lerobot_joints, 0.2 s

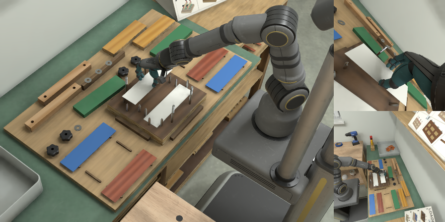R joints -56 12 -34 123 -33 14 55, 468 144 112, 1 0 -100, 100 0 1, 40, tips 12 13 104, 18 64 105, 3 67 105. Torso joints 495. Base. Camera -186 1043 1326, 34 -53 -78, -80 -59 6
{"j1.pos": -56.0, "j2.pos": 11.9, "j3.pos": -34.4, "j4.pos": 123.4, "j5.pos": -33.4, "j6.pos": 14.3, "j7.pos": 54.8, "grip.pos": 50, "thumb_x.pos": 12.3, "thumb_y.pos": 12.6, "thumb_z.pos": 104.3, "index_x.pos": 18.1, "index_y.pos": 64.5, "index_z.pos": 105.2, "middle_x.pos": 3.5, "middle_y.pos": 66.7, "middle_z.pos": 105.2, "t1.pos": 494.7, "forward.pos": 0.0, "left.pos": 0.0, "turn_left.pos": 0.0}

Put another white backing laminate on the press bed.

{"j1.pos": -56.5, "j2.pos": 13.9, "j3.pos": -35.0, "j4.pos": 123.6, "j5.pos": -33.9, "j6.pos": 12.4, "j7.pos": 56.3, "grip.pos": 32, "thumb_x.pos": 13.2, "thumb_y.pos": 23.5, "thumb_z.pos": 102.7, "index_x.pos": 18.0, "index_y.pos": 58.4, "index_z.pos": 104.5, "middle_x.pos": 3.4, "middle_y.pos": 62.2, "middle_z.pos": 104.4, "t1.pos": 494.7, "forward.pos": 0.2, "left.pos": 0.1, "turn_left.pos": 0.0}
